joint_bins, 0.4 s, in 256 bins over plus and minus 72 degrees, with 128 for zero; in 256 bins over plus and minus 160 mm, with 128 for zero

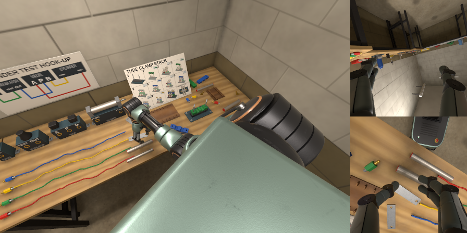R joints 20 0 72 2 -99 -102, 500 -225 82, -11 4 -99, -21 98 6, 40, tips 0 -29 146, 12 28 147, -12 28 147. L joints -42 21 104 -74 -51 5, 303 502 133, 63 72 -29, -65 69 30, 126, tips 0 75 145, 12 -74 147, -12 -74 147. Torso joints 932. Base. Head -47 54. Camera 102 -53 824, 40 -43 -81, -73 -68 0

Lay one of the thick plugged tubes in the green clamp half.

125 128 130 126 133 180 79 128 128 128 128 128 128 128 128 128 128 128 128 128 128 128 255 128 128 128 128 128 128 128 128 128 128 128 128 128 128 128
